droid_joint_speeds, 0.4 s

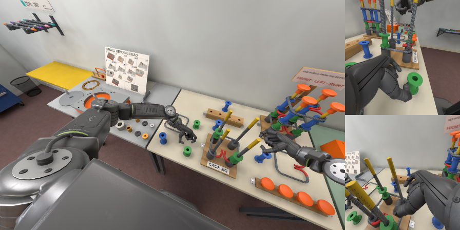R joints 59 81 -82 118 113 -16 22, 461 -211 206, -5 78 -63, 100 7 0, 23, tips 13 14 91, 14 64 91, 5 36 62, -8 34 55, -18 33 50. L joints 57 40 -91 82 132 -51 -36, 408 63 55, -63 -33 -70, -46 89 0, 23, tips 14 -15 91, 13 -64 92, 5 -37 62, -8 -34 55, -18 -33 50. Torso joints 797. Base. Camera 124 29 642, 58 25 -78, 40 -92 0

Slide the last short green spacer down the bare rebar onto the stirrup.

[0.00, 0.00, 0.00, 0.00, 0.00, 0.00, 0.00, 0.71, 0.000, 0.000, 0.000, 0.000, 0.000, 0.000, 0.000, 0.000, 0.000, 0.000, 0.000, 0.000, 0.000, 0.000, 0.000, -0.06, -0.05, -0.07, -0.07, 0.05, 0.07, -0.12, 0.72, 0.000, 0.000, 0.000, 0.000, 0.000, 0.000, 0.000, 0.000, 0.000, 0.000, 0.000, 0.000, 0.000, 0.000, 0.000, 0.001, 0.000, 0.000, 0.000]
